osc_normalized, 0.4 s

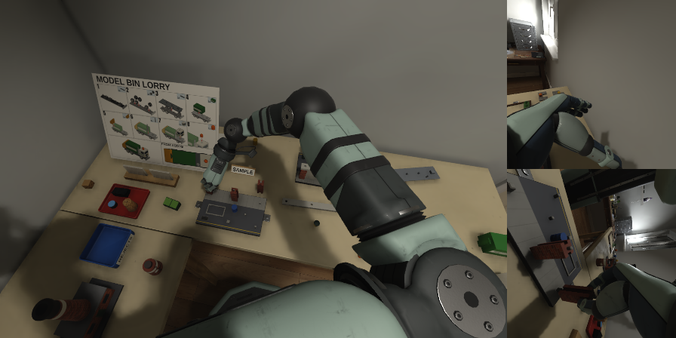R 494 4 929, 22 43 -88, -86 51 3, 7, tips 12 26 104, 13 54 105, 5 37 53, -9 36 47. L 361 452 1242, 66 55 -51, 72 -65 24, 81, tips 13 10 103, 18 -89 104, 3 -89 105, -11 -90 102. Base. Head -18 57. Camera 121 -21 1564, 51 -17 -84, -31 -95 0

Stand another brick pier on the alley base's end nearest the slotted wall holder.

[-0.013, -0.001, -0.019, -0.028, 0.023, -0.032, 1.00, 0.007, -0.001, 0.005, 0.000, 0.000, 0.000, 0.000, 0.000, 0.000, 0.000, 0.000, 0.000, 0.000, 0.000, 0.000, 0.000, 0.000, 0.000, -1.00, 0.000, 0.000, 0.000, 0.000, 0.000, 0.000, 0.000, 0.000, 0.000, 0.000, 0.000, 0.000, 0.000, 0.000, 0.000, 0.000, 0.000]
